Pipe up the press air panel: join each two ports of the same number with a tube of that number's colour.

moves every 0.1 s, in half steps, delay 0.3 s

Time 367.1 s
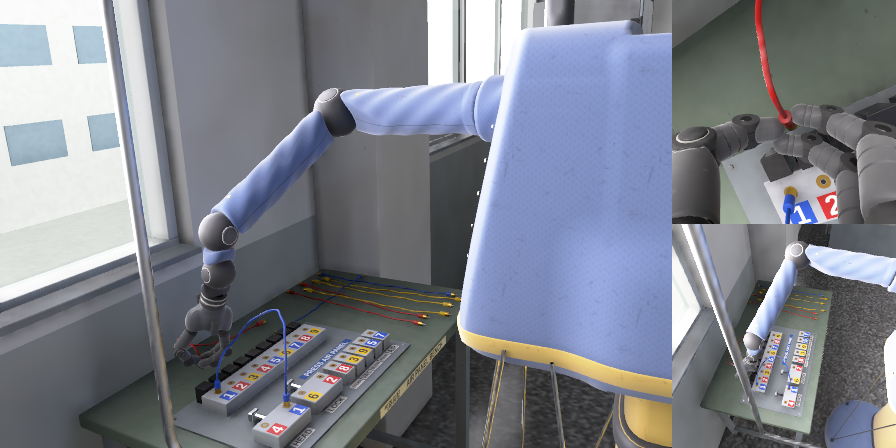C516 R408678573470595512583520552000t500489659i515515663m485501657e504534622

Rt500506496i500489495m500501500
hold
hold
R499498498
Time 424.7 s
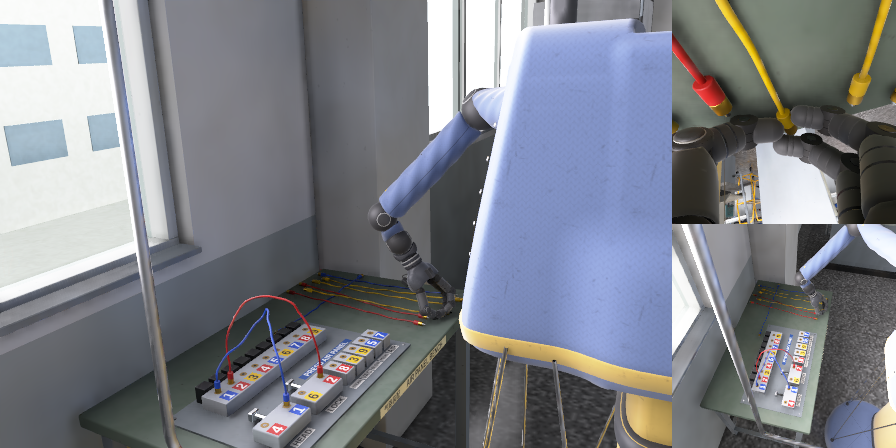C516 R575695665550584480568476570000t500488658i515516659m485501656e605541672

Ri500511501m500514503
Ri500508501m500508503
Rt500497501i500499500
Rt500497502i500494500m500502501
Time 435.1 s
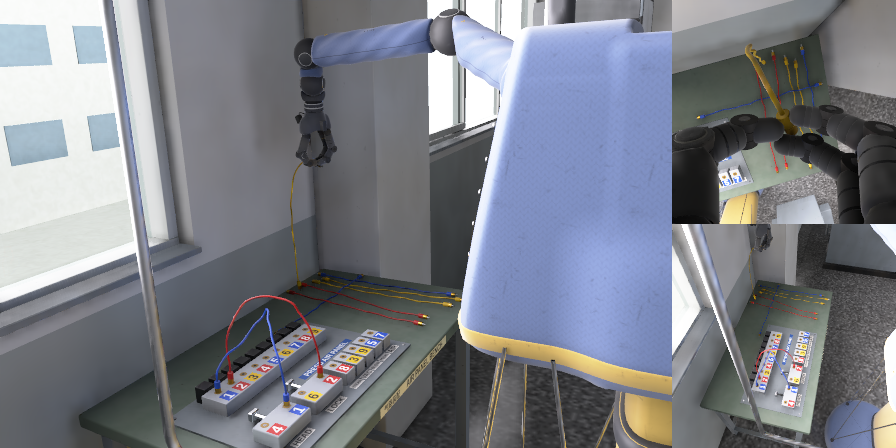C516 R482584722499599515575491565000t500488658i515514660m485501656e582488662

hold
hold
hold
hold
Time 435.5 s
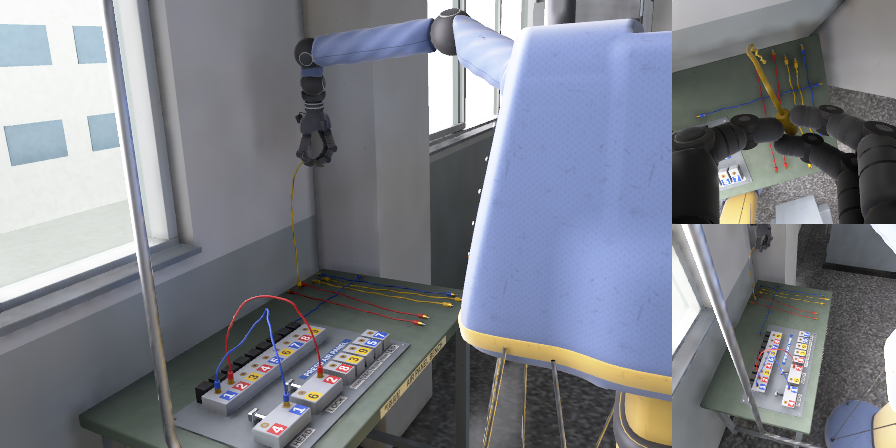C516 R482583722499599515575491566000t500488658i515514660m485501656e583488662

hold
hold
hold
R501490496
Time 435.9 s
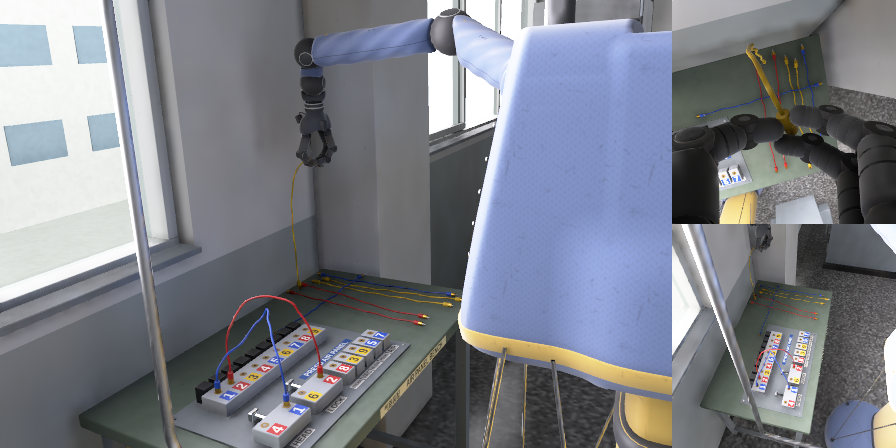C516 R482583722499599515575491566000t500488658i515514660m485501656e583488662

R501482496503502501500
R500474494503502503500
R499468490503502503500
R495464485503506503500t500506497i500487492
R490462480503512503500
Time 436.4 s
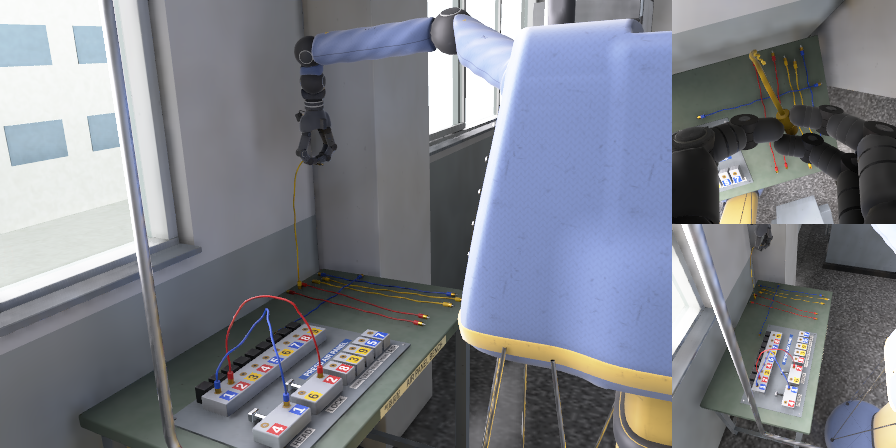C516 R482581722498599517575491565000t500488658i515514660m485501656e584487662

R481462472503518503500e477476486
R476464463501522502500e466466479
R469464453501528502500t500507496e460474479
R464464446501536502500t500509495i500485490m500497498e452474475
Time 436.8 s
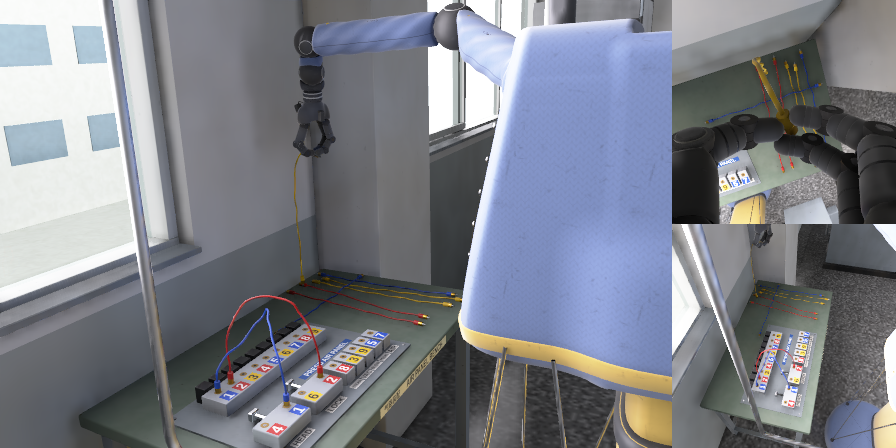C516 R479573718497598519581491558000t500488658i515514660m485501656e584483661

R458464438499542503500t500510495i500484490m500496498e442466468
R451464431497546503500t500511494i500484489m500496497e431458459
R446468420497554503500t500512494i500482489m500495497e421466455
R440474414495558504500e416474453
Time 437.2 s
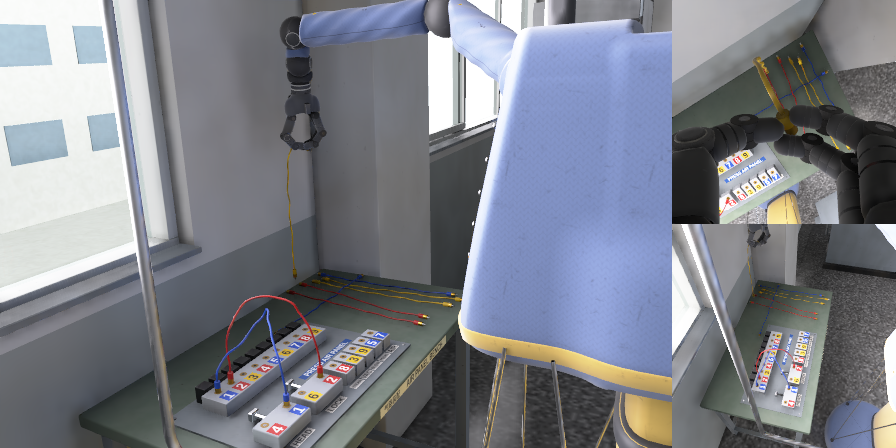C516 R471566707500598519594493534000t500489658i515514660m485501656e575474655

R435486411493560504500e415476449
R434498409493562504500e417492457
R437516411493562504500e427508466
R440530416494558506500e440516477
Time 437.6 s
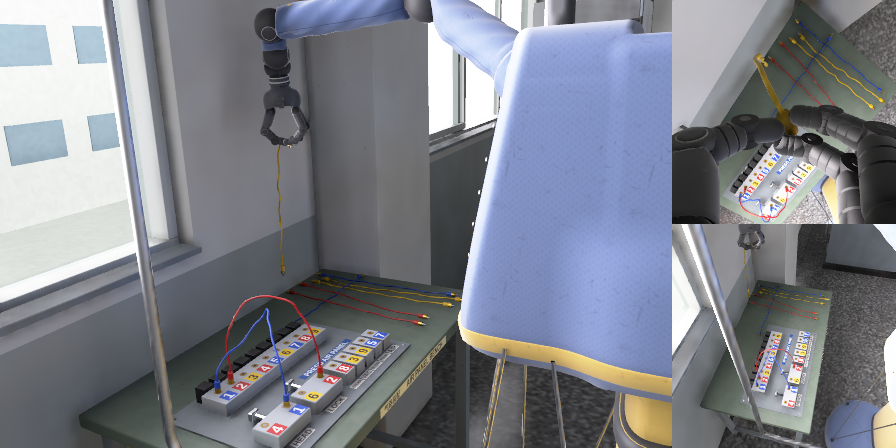C516 R458562689505599515600496491000t500489659i515514660m485501656e559465644

R447536424496552508500e453528490
R453538431496546508500e460538498
R460540439495538506500
R464538446497534505500
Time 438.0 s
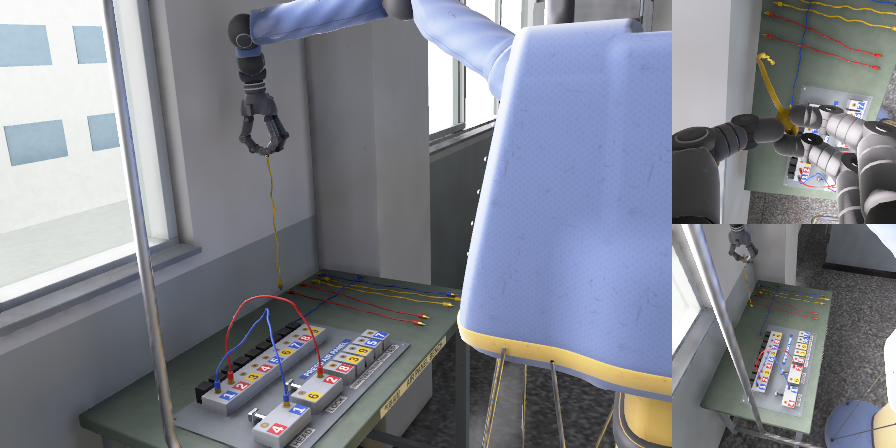C516 R444568670506599509586500449000t500489659i515514660m485501656e547467638

R469538455499528504500
R476536463501520504500
R489520478501512502500t500510495i500483489m500496498
Rt500507497i500485490m500498499
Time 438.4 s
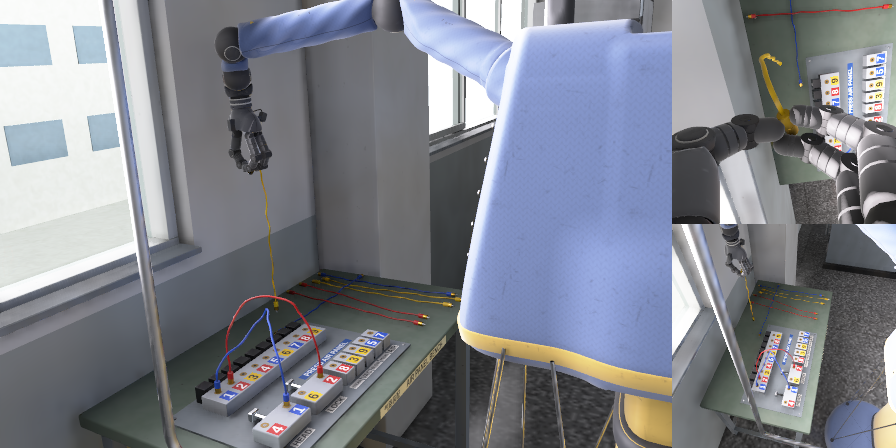C516 R435578659504600506569501428000t500489659i515514660m485501656e541474638

R503496497
hold
Rt500507497
hold
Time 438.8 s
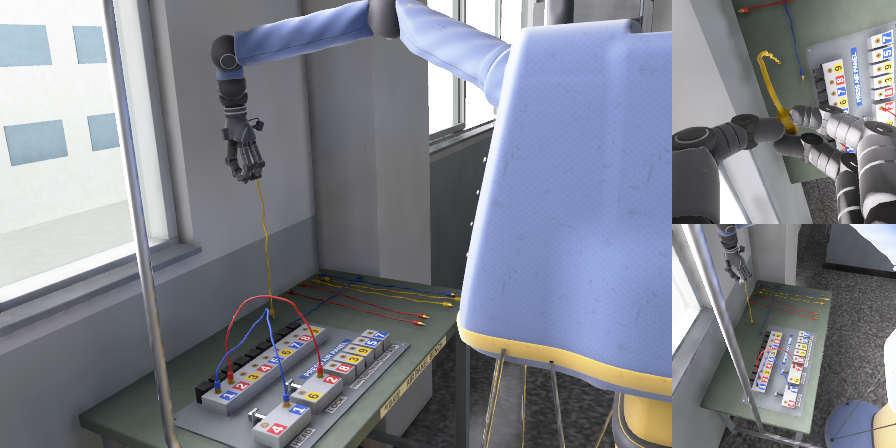C516 R434581656503600506565502424000t500489659i515514660m485501657e540476639

hold
R503498497501500502500
hold
hold
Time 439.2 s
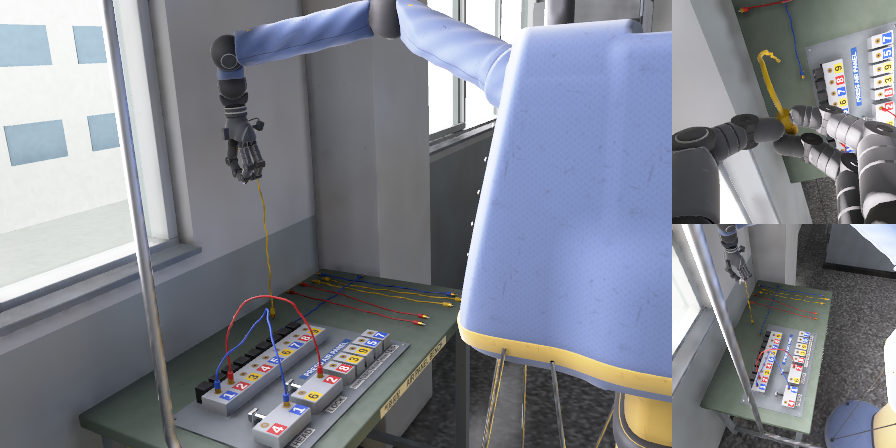C516 R433581656503600505565502424000t500489659i515514660m485501657e540476639

hold
hold
hold
R487522473502492499500
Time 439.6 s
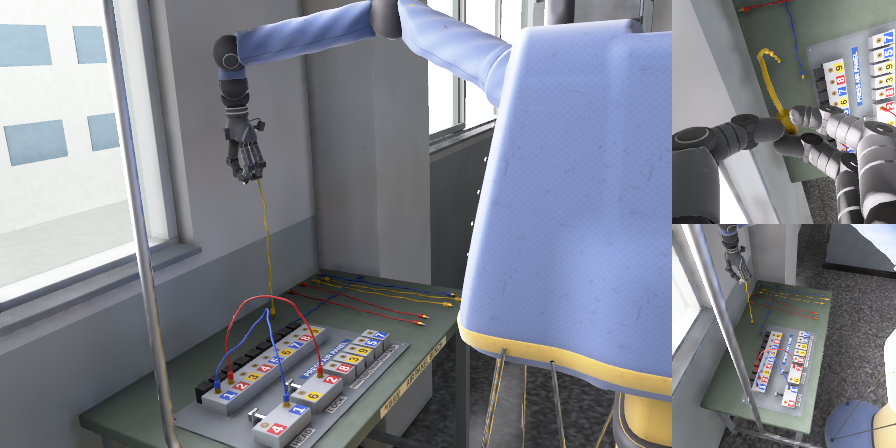C516 R434581657502600506565503424000t500489659i515514660m485501657e541476639

R474552449506484498500t500506498m500499500
R462574432508480498500t500504499i500487492m500501500
R457582423508478498500t500503499i500489494m500502501e439536471
R457590417508474500500t500504498i500488493m500501500e436538468
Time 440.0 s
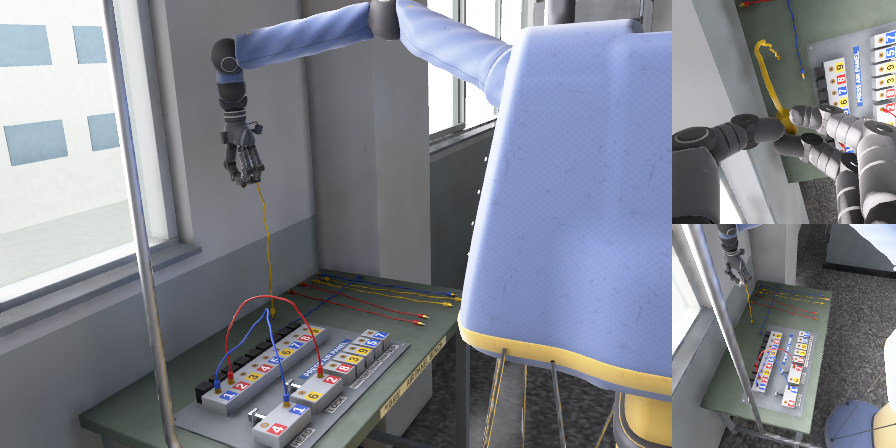C516 R431587651503600507570503429000t500489659i515514660m485501657e537478638

R457588417508474500500t500506497i500487492m500499499e437544467
R458588419506476500500e437550465
R459590421507474502500t500507496i500486491m500498499e433552460
R457590421509474501500t500508496i500485491m500497499
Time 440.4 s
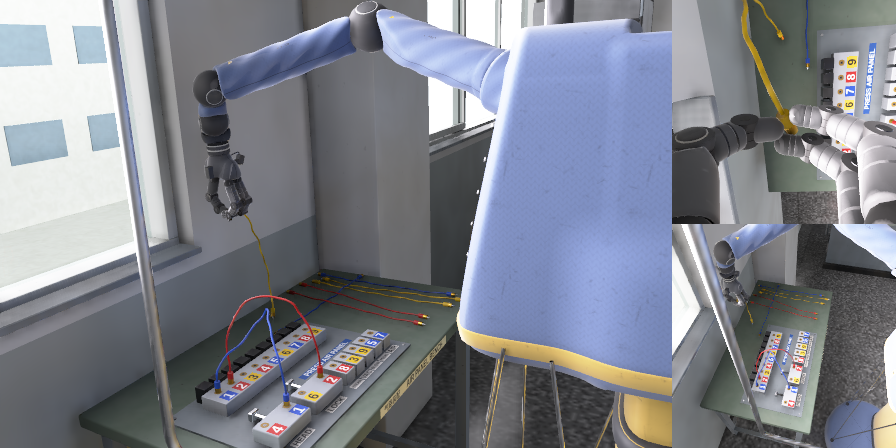C516 R421607634503599514582506443000t500488659i515514660m485501657e523486631

R456588419509476501500e440572462
R456590417507474502500e443584465
R457590421508474504500
R456590419508474504500
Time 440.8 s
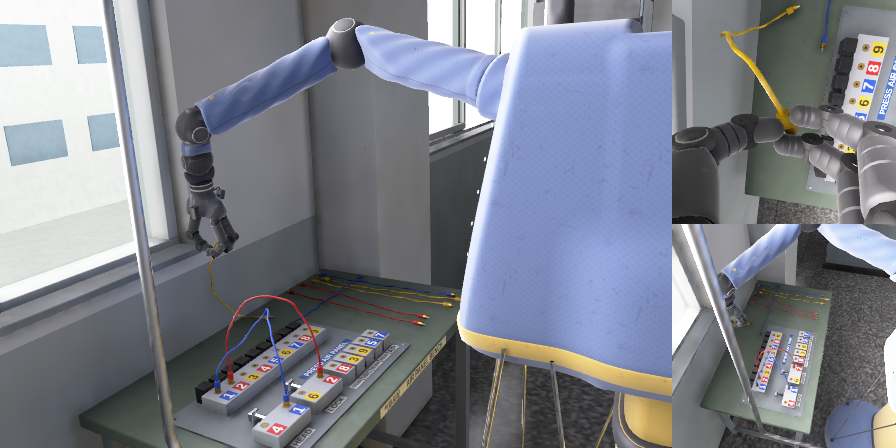C516 R411628617500598520592508461000t500489659i515514660m485501657e509498621

R459588421508474504500
R458590419508474504500
R459588421508474506500e453582443
R471584419506468506500e475602474
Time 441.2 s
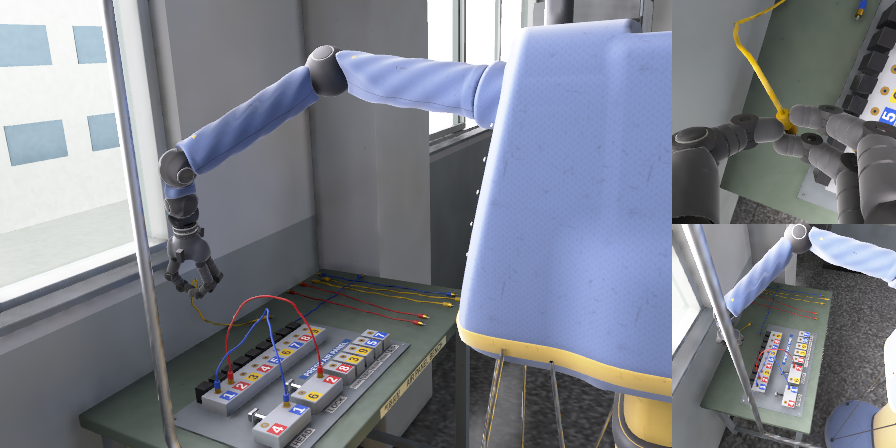C516 R401649600494597524597511480000t500489659i515514660m485501657e497512610

R486574423504460507500
R509556428500454508500
R527536431498450507500e520532538
R535526439495448506500e534538556
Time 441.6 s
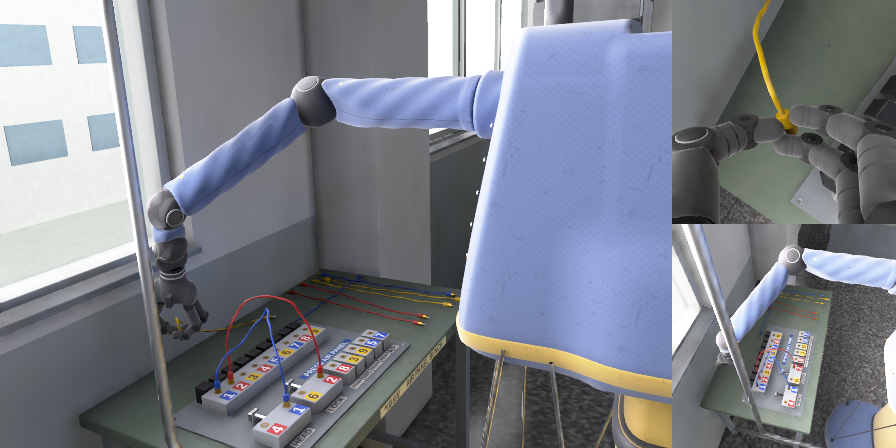C516 R394668582485595526599514506000t500489659i515514660m485501657e490529603

R535522445495450506500
R526518454495460504500
R517510467494472502500
R511506482496486501500
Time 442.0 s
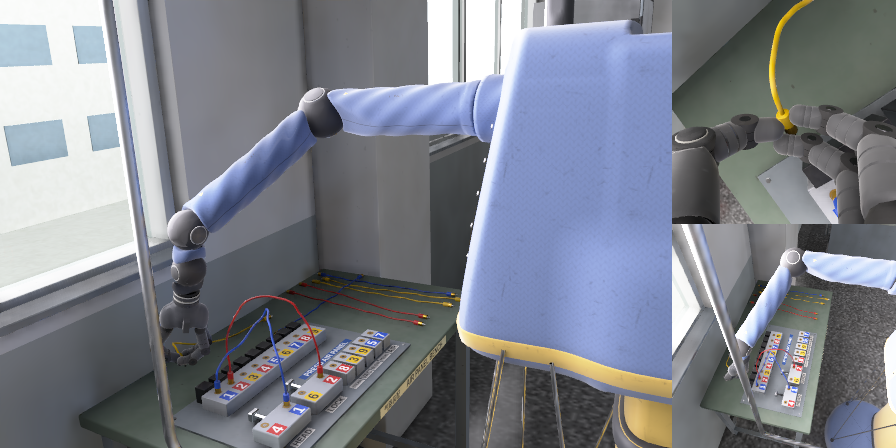C516 R400676568473595516589518542000t500489659i515514660m485501657e495533611

Rt500504498i500487492m500501500
hold
hold
R501496497
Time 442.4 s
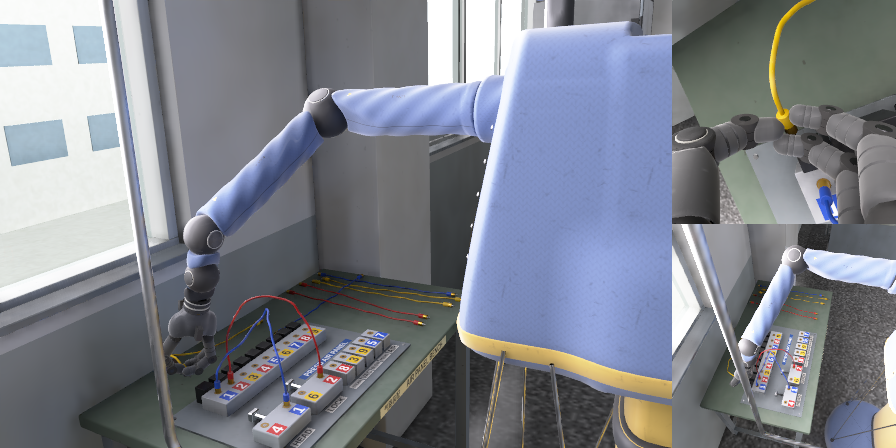C516 R402678564470595510583520553000t500488659i515514660m485501657e497533613

hold
R507506496
R520524492
R524528488
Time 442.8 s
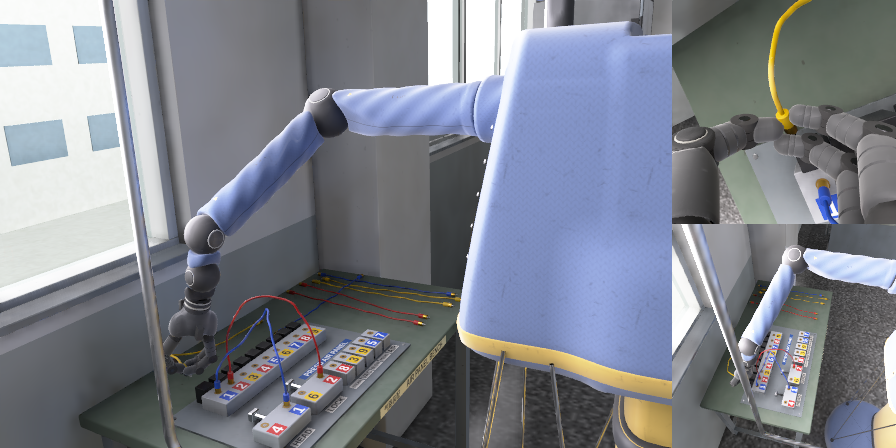C516 R402678564470595510583521552000t500488659i515514660m485501657e497533614

R518516490
R510502493
R508498493
R508498493
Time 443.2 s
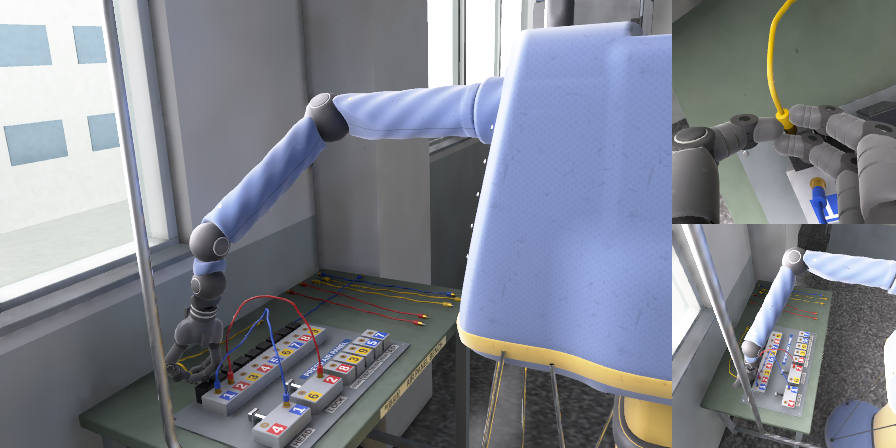C516 R406683562470595510583521552000t500488659i515514660m485501657e498537614

R508498493
R508498493t500504499i500490494m500501501
R510496493t500505498i500489493
R510492493t500507496i500488492m500499499
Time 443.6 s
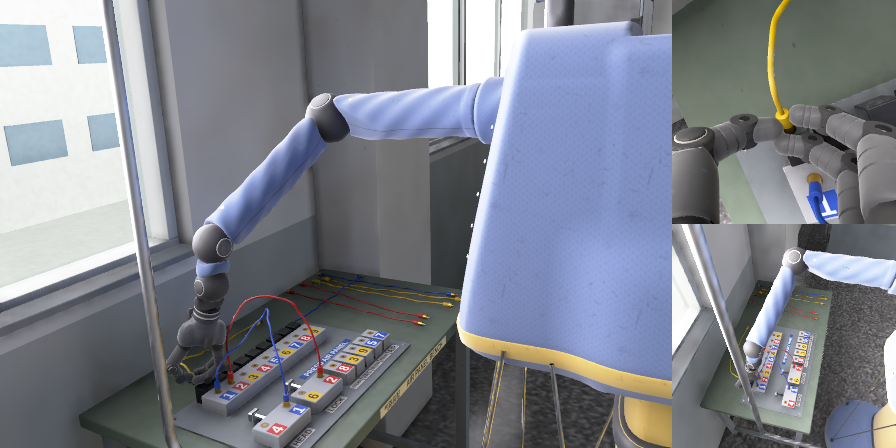C516 R407683562470595510583521552000t500487659i515513660m485501657e498537614

R510490491t500506497i500490494m500501500
R510490491t500505497i500491495
R508492493t500508494i500492497m500500501
R506494494t500510493m500499500
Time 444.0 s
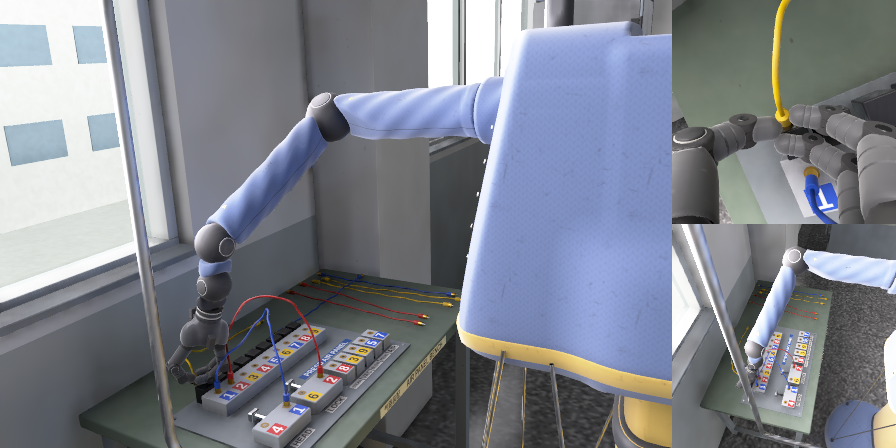C516 R409682561470595510583521552000t500486661i515513660m485502657e499536615

Rt500511492i500491496m500498499
R505496496t500512492i500489495m500497498
Rt500513491i500488494m500497498
hold
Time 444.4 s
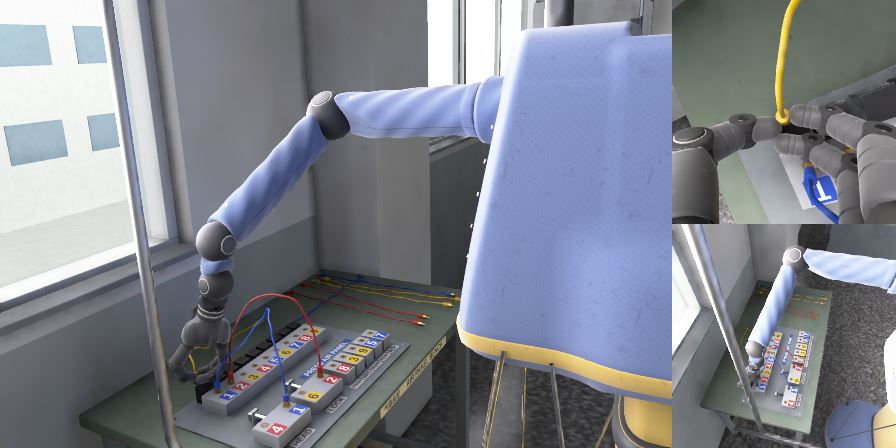C516 R410681560470595510583521552000t500486661i515514661m485501657e499535615

Ri500487494
hold
R503496497
R503494497
R501488497
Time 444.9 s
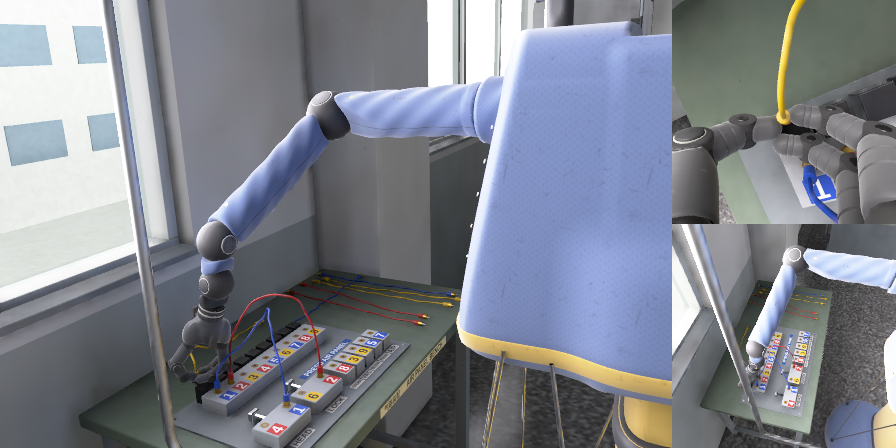C516 R410681560470595510583521552000t500486661i515514661m485500657e499535616

R499480498
R501480497
Rt500510493i500489495m500499500
Rt500506496i500492496m500502501
